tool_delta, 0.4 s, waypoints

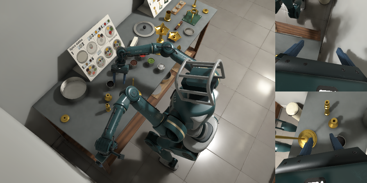R -97 1268 774, -8 83 -55, -99 1 16, 56. L -130 1172 254, 0 100 0, -59 0 -81, 110. Base. Camera 2201, 2 88 48, 100 -2 0

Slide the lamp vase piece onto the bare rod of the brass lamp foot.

R526547531476527528500 L500500500 B500500500
